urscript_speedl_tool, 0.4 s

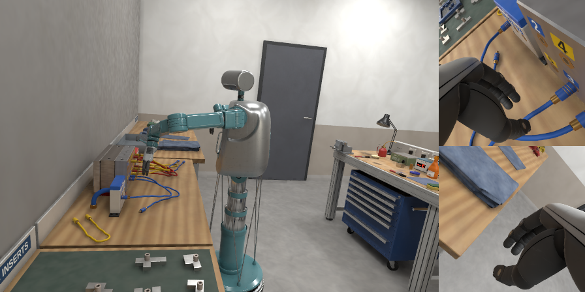R -27 395 2263, 0 100 0, -21 0 98, 28, tips 15 25 124, 21 69 125, 4 68 125. L -366 512 1514, -13 98 13, -16 -15 98, 28, tips 15 -25 124, 21 -68 125, 4 -68 126. Base. Camera 633, 2 22 98, 100 -8 0

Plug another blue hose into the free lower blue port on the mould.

speedl(in_tool([0.000, 0.000, 0.000, 0.00, 0.00, 0.00]), a=5) # right
rq_move(180) # right
set_thumb([0.000, 0.000, 0.000]) # right
set_index([0.000, 0.000, 0.000]) # right
set_middle([0.000, 0.000, 0.000]) # right
speedl(in_tool([0.023, -0.002, 0.014, -0.01, 0.00, 0.00]), a=5) # left
rq_move(181) # left
set_thumb([0.000, 0.000, 0.000]) # left
set_index([0.000, 0.000, 0.000]) # left
set_middle([0.000, 0.000, 0.000]) # left
set_base([0.000, 0.000, 0.000])
